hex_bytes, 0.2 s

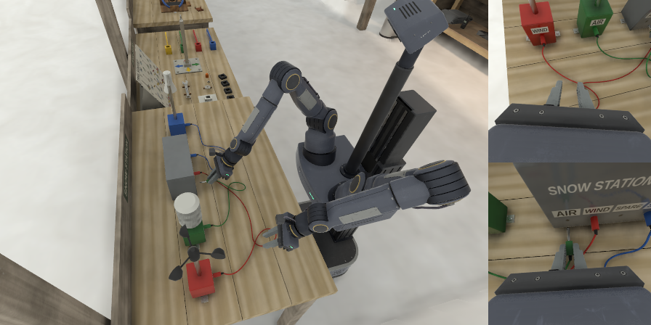R -118 961 720, -58 80 -15, -25 0 97, 14. L 106 882 404, -62 78 3, 4 0 100, 29. Base. Camera 1010, 2 76 65, 100 -3 0

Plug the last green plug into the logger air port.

86480885D800800800FFF800800800800800800BD3800800800
